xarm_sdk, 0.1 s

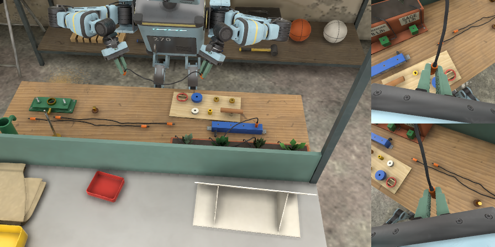R 466 -182 234, 43 37 -82, 65 -76 0, 12. L 467 184 238, 45 -37 -81, -64 -77 0, 12. Base. Camera 1728 220 1398, -64 -6 -77, -8 100 -1
right.set_servo_cartesian([466.5, -181.6, 234.3, -180.0, -34.7, 40.6])
right.set_gripper_position(91)
left.set_servo_cartesian([467.2, 184.3, 238.5, 179.9, -35.7, -39.7])
left.set_gripper_position(91)
base.move(0.0, 0.0, 0.0)

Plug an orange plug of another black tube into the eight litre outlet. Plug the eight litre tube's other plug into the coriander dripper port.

right.set_servo_cartesian([466.5, -181.4, 234.4, -180.0, -34.6, 40.6])
right.set_gripper_position(3)
left.set_gripper_position(3)
base.move(0.0, 3.5, 0.0)
